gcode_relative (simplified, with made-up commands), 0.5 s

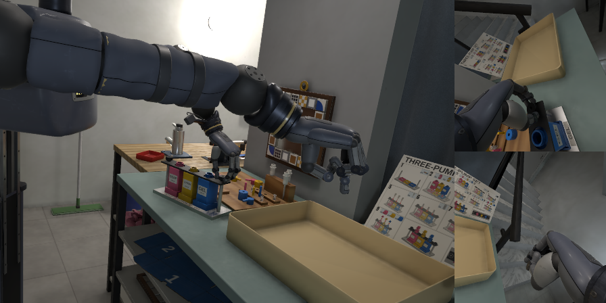R 687 -331 296, 43 1 -90, 90 -1 43, 0, tips 21 44 80, 18 47 124, 6 44 75, -10 40 66, -22 39 60. L 483 196 130, -1 1 -100, -91 42 1, 17, tips 17 -31 124, 24 -63 125, 7 -63 125, -10 -41 58, -22 -41 52. Base. Camera 508 -893 456, -2 98 -22, 99 5 12

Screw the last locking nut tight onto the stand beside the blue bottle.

T2 G91 G1 X0.5 Y-0.5 Z0.6 A-0.3 B-0.5 C-14.2 S2.0
T2 M100 (thumb) 0.5 -1.0 -0.1
T2 M100 (ring) -0.1 -2.2 -1.8
